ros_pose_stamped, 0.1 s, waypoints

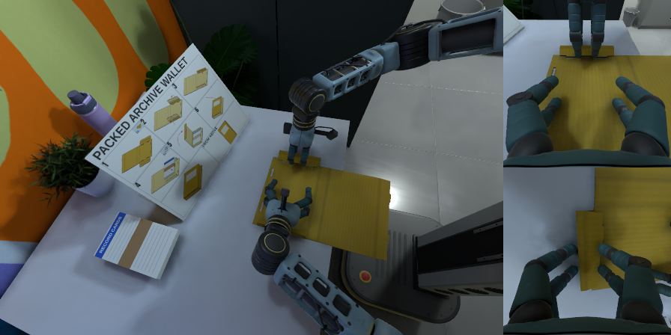R 495 -97 18, 0 16 -99, 1 99 16, 29, tips 19 -22 131, 19 23 131, -19 24 132, -19 -22 131. L 495 34 30, -1 -86 -52, -100 1 0, 79, tips 18 48 131, 19 -48 131, -19 -48 131, -19 48 131. Base. Camera 451 286 644, 25 -43 -87, -95 -29 -13
right_pose: {position: {x: 0.4949, y: -0.0966, z: 0.0180}, orientation: {x: 0.004, y: 0.997, z: 0.079, w: 0.002}}
right_gripper: {position: 0.0289}
right_thumb: {thumb_x: 0.0189, thumb_y: -0.0225, thumb_z: 0.1307}
right_index: {index_x: 0.0186, index_y: 0.0226, index_z: 0.1310}
right_middle: {middle_x: -0.0186, middle_y: 0.0243, middle_z: 0.1315}
right_ring: {ring_x: -0.0186, ring_y: -0.0219, ring_z: 0.1308}
left_pose: {position: {x: 0.4951, y: 0.0337, z: 0.0298}, orientation: {x: 0.612, y: -0.620, z: 0.345, w: 0.349}}
left_gripper: {position: 0.0792}
left_thumb: {thumb_x: 0.0181, thumb_y: 0.0477, thumb_z: 0.1313}
left_index: {index_x: 0.0186, index_y: -0.0477, index_z: 0.1311}
left_middle: {middle_x: -0.0186, middle_y: -0.0481, middle_z: 0.1311}
left_ring: {ring_x: -0.0186, ring_y: 0.0478, ring_z: 0.1311}
base: {forward: 0.0000, left: 0.0000, turn_left: 0.000}

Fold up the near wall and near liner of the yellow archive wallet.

right_pose: {position: {x: 0.4953, y: -0.0972, z: 0.0137}, orientation: {x: 0.004, y: 0.997, z: 0.081, w: 0.001}}
right_thumb: {thumb_x: 0.0179, thumb_y: -0.0224, thumb_z: 0.1317}
right_index: {index_x: 0.0186, index_y: 0.0226, index_z: 0.1315}
right_middle: {middle_x: -0.0186, middle_y: 0.0236, middle_z: 0.1317}
right_ring: {ring_x: -0.0186, ring_y: -0.0221, ring_z: 0.1309}
left_pose: {position: {x: 0.4951, y: 0.0331, z: 0.0216}, orientation: {x: 0.613, y: -0.621, z: 0.342, w: 0.348}}
left_gripper: {position: 0.0791}
left_thumb: {thumb_x: 0.0182, thumb_y: 0.0479, thumb_z: 0.1313}
left_index: {index_x: 0.0186, index_y: -0.0480, index_z: 0.1311}
left_middle: {middle_x: -0.0186, middle_y: -0.0497, middle_z: 0.1312}
left_ring: {ring_x: -0.0186, ring_y: 0.0503, ring_z: 0.1311}
base: {forward: 0.0000, left: -0.0003, turn_left: 0.000}
